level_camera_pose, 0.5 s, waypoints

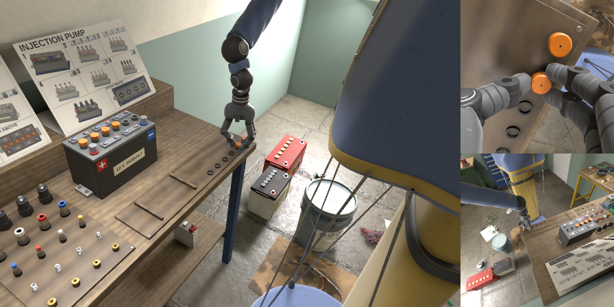R 92 712 1002, 5 100 0, 98 -5 -20, 13, tips 0 -17 176, 15 19 178, -15 18 178. Base. Camera 1565, 5 61 79, 100 -9 0
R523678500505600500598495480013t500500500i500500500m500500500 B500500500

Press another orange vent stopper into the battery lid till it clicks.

R523676500505600499598494480000t500514494i500488495m500488496
